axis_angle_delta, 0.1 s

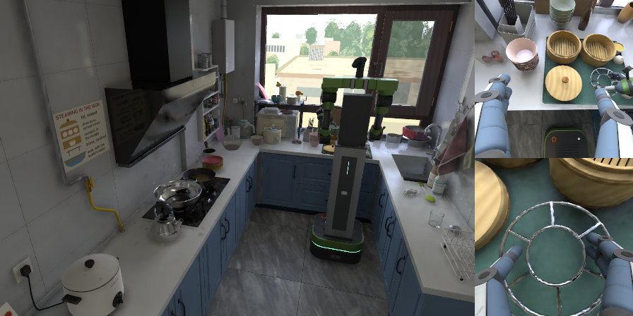R 612 -94 238, 46 27 -85, 51 -86 1, 100, tips 0 -59 146, 12 58 147, -12 58 147. L 501 193 513, 67 -5 -74, -7 -100 0, 126, tips 0 75 145, 12 -74 147, -12 -74 147. Base. Camera -2768 220 1437, 89 26 -38, 28 -96 0

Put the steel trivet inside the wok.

right position: 0.0 0.0 0.0; gripper: 10.0; thumb: 0.0 0.0 0.0; index: 0.0 0.0 0.0; middle: 0.0 0.0 0.0
left position: 0.0 0.0 0.0; index: 0.0 0.0 0.0; middle: 0.0 0.0 0.0
base: 0.0 0.0 0.0
